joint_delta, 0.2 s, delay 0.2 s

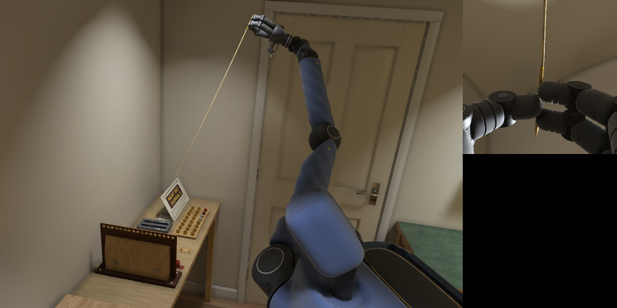R joints 53 138 -29 35 -12 63 46, -52 -1124 1123, 88 -32 35, 18 91 37, 0, tips 0 -10 158, 15 7 160, -15 7 160. Torso joints 645. Base. Camera 442 475 1073, -26 -91 -33, -97 25 7

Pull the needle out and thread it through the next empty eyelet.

R481495515465508520504500t500502499i500497498m500496498 B500500500
